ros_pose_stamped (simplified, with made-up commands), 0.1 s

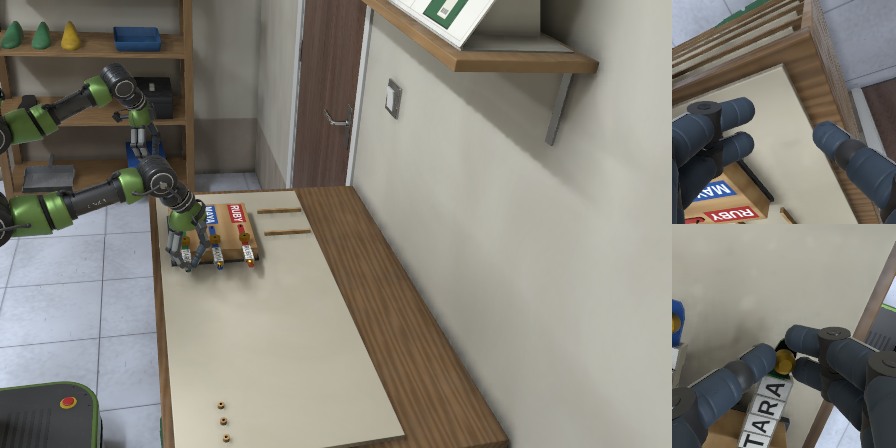R 506 -139 76, 0 -17 -99, -91 -42 7, 7, tips 0 -13 146, 12 9 145, -12 11 147. L 436 330 139, 16 -18 -97, 50 86 -8, 35, tips 0 26 146, 12 -26 147, -12 -25 146. Base. Camera 418 -1424 957, 28 82 -51, 96 -27 10
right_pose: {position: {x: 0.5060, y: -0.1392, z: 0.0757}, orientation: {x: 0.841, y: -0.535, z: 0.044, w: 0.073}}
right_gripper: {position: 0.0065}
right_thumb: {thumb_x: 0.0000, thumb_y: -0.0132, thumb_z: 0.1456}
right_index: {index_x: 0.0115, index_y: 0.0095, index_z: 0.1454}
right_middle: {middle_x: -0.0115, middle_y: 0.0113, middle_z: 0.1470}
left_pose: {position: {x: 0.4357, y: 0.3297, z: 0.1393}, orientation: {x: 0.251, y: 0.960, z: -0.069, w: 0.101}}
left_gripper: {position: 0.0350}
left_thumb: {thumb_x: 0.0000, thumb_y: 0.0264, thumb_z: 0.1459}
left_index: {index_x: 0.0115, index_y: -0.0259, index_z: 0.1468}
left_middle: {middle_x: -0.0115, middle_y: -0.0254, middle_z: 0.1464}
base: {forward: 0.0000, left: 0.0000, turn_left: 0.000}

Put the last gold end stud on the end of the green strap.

right_pose: {position: {x: 0.5053, y: -0.1387, z: 0.0724}, orientation: {x: 0.841, y: -0.535, z: 0.044, w: 0.073}}
right_gripper: {position: 0.0000}
right_thumb: {thumb_x: 0.0000, thumb_y: -0.0104, thumb_z: 0.1448}
right_index: {index_x: 0.0115, index_y: 0.0093, index_z: 0.1454}
right_middle: {middle_x: -0.0115, middle_y: 0.0061, middle_z: 0.1451}
left_pose: {position: {x: 0.4357, y: 0.3300, z: 0.1392}, orientation: {x: 0.251, y: 0.960, z: -0.069, w: 0.102}}
left_gripper: {position: 0.0354}
left_thumb: {thumb_x: 0.0000, thumb_y: 0.0265, thumb_z: 0.1458}
left_index: {index_x: 0.0115, index_y: -0.0261, index_z: 0.1468}
left_middle: {middle_x: -0.0115, middle_y: -0.0258, middle_z: 0.1465}
base: {forward: -0.0001, left: -0.0001, turn_left: 0.000}
